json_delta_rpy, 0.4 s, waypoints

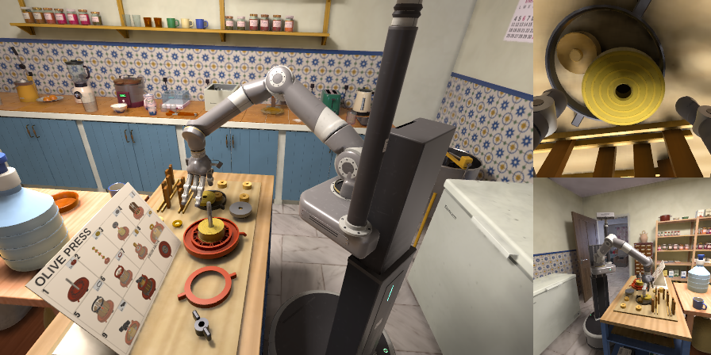R 626 280 91, 0 -5 -100, -58 81 -4, 106, tips 0 -66 176, 30 122 159, 0 64 178, -30 124 157. Base. Camera -355 738 758, 66 -56 -49, -63 -77 3

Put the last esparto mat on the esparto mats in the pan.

{"arm": {"position": {"x": -3.4, "y": -0.3, "z": -5.1}, "rotation": {"roll": 4.2, "pitch": -13.3, "yaw": -4.2}, "thumb": {"thumb_x": 0.0, "thumb_y": 0.5, "thumb_z": -0.2}, "index": {"index_x": 0.0, "index_y": 2.8, "index_z": -2.8}, "middle": {"middle_x": 0.0, "middle_y": -0.1, "middle_z": 0.0}, "ring": {"ring_x": 0.0, "ring_y": -0.9, "ring_z": 0.6}}, "base": {"forward": 0.2, "left": 0.0, "turn_left": 0.0}}
